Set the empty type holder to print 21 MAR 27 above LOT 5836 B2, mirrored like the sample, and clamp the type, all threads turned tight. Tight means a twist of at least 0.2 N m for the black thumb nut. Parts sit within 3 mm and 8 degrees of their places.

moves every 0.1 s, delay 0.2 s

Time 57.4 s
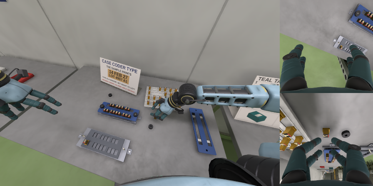C548 R523618321453587513473500404024t519480631i519520631m481519631r481481631e615547281 L403575299500600500599500516112t519566631i519434631m481434631r481566631e373542232

R499511499
R500513499500499500500
R501512499
R501509499
R501505499500500500500
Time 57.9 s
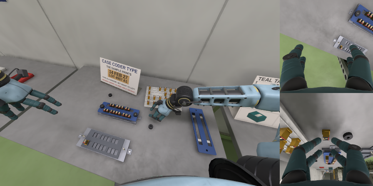C548 R521623321453587513474500403024t519480631i519520631m481519631r481481631e613547284 L403575299500600500599500516112t519566631i519434631m481434631r481566631e373542232

R500502499
hold
hold
Rt500506500i500495500m500495500r500504500
hold
Rt500506500i500495500m500495500r500504500
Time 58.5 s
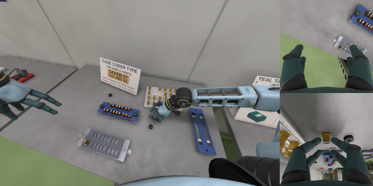C548 R522625321453587512474500403023t519480631i519520631m481519631r481481631e612548285 L403575299500600500599500516112t519566631i519434631m481434631r481566631e373542232

Rt500506500i500495500m500495500r500504501
Rt500501500i500497500m500495500r500504501
Ri500499499m500495500r500505500
Rt500500499m500495500r500506500
Rm500495500r500506500
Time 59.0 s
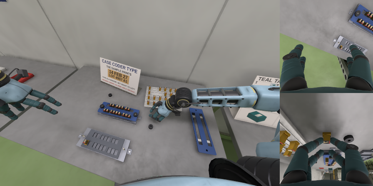C548 R522625321453587512474500403013t519486632i519516632m481512631r481486632e612548285 L403575299500600500599500516112t519566631i519434631m481434631r481566631e373542232

Ri500499500m500495500r500506500
Rt500502499m500499499r500502499
Rt500507498i500490497m500492496r500508496
Rt500512495i500482492m500484491r500516491
R501498499t500515493i500476488m500479488r500520488
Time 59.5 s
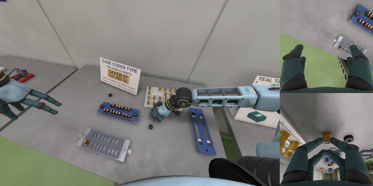C548 R522625321453587512474500403014t519486631i519516632m481507631r481493631e612548285 L403575299500600500599500516112t519566631i519434631m481434631r481566631e373542232

R501488499i500477489m500481489
R499477499m500481489r500519489
R491469496
R480468493
R463475487
